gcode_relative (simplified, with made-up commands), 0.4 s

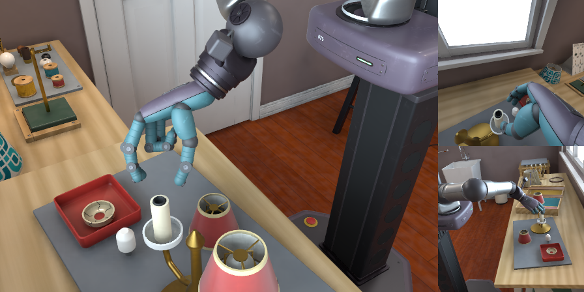R 576 130 216, 33 41 -85, 76 -65 -2, 43, tips 15 17 125, 24 76 126, 7 76 125, -10 41 65, -21 39 59. Base. Camera 732 566 608, -40 -69 -60, -87 50 0

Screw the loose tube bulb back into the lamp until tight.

G91 G1 X23.3 Y-27.6 Z-28.8 A-7.5 B8.4 C23.7 S43.5
